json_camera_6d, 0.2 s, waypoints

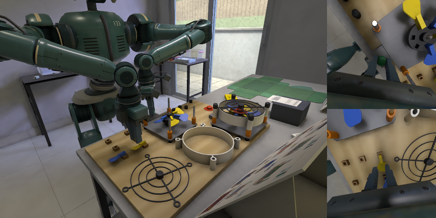R -89 92 587, 7 89 45, 67 29 -68, 20. L -50 7 780, 13 90 41, -5 42 -90, 22. Base. Camera 394, -4 -91 -42
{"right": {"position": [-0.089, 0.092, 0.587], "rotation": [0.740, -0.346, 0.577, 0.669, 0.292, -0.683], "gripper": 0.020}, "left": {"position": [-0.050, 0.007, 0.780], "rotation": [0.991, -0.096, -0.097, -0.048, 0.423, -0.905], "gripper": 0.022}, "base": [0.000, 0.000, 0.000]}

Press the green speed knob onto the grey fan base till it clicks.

{"right": {"position": [-0.089, 0.092, 0.587], "rotation": [0.740, -0.346, 0.577, 0.669, 0.292, -0.683], "gripper": 0.020}, "left": {"position": [-0.050, 0.011, 0.782], "rotation": [0.991, -0.097, -0.097, -0.047, 0.422, -0.905], "gripper": 0.000}, "base": [0.000, 0.000, 0.000]}
